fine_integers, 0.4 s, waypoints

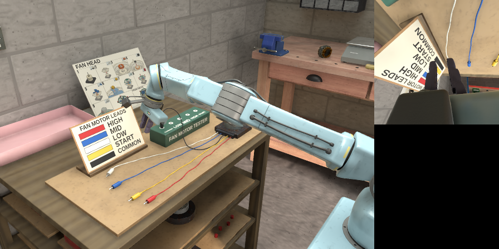R 822 55 940, 29 21 -93, -95 19 -25, 19. Base. Camera 18 790 1484, 57 -69 -45, -77 -64 0
82227,5546,93977,-18008,21164,-439,1912,0,0,0

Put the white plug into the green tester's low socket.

82540,9359,89625,-13388,21838,3097,1912,2,8,0
